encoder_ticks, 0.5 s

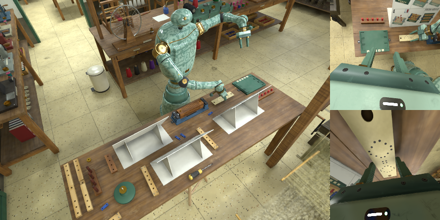R joints 58 3 -68 58 81 -73 -10, 535 59 28, 10 42 -90, -97 24 0, 57. L joints -40 92 62 114 -104 82 -27, 460 395 362, 50 -28 -82, -50 -86 -1, 50. Torso joints 349. Base. Camera 1115 -1138 1279, -51 43 -74, 70 72 -6
2711,2082,1278,2710,2970,1216,1934,57,1588,3090,2758,3350,864,2977,1739,50,349,0,0,2048

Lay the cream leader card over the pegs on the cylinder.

2738,2167,1288,2876,3020,1118,2043,52,1588,3090,2758,3351,864,2977,1740,50,349,0,0,2048
